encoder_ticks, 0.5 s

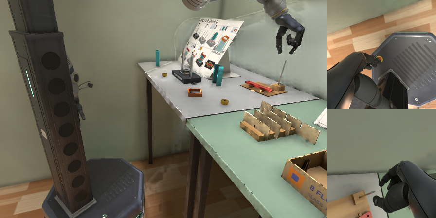R joints 47 57 -39 39 4 -63 52, 576 -607 970, 1 1 -100, 37 -93 0, 13, tips 15 27 125, 15 66 125, 7 44 74, -9 41 66, -21 39 60. L joints 12 -21 5 39 16 -29 53, 42 152 567, -16 -71 -69, 2 -70 72, 96, tips 15 12 123, 21 -106 124, 4 -106 125, -13 -107 122, -28 -104 102. Torso joints 724. Base. Camera -377 -800 1109, 68 60 -43, 67 -75 1
2582,2693,1607,2491,2092,1329,2636,13,15,27,125,15,66,125,7,44,74,-9,41,66,-21,39,60,2184,1807,2104,2492,2230,1719,2655,96,15,12,123,21,-106,124,4,-106,125,-13,-107,122,-28,-104,102,724,0,0,2048

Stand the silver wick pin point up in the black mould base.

2672,2691,1629,2440,2466,1494,1989,13,15,27,125,15,67,125,7,44,74,-9,41,66,-21,39,59,2184,1808,2104,2492,2230,1718,2655,96,15,12,123,21,-106,124,4,-106,125,-13,-107,122,-28,-104,102,724,0,0,2048
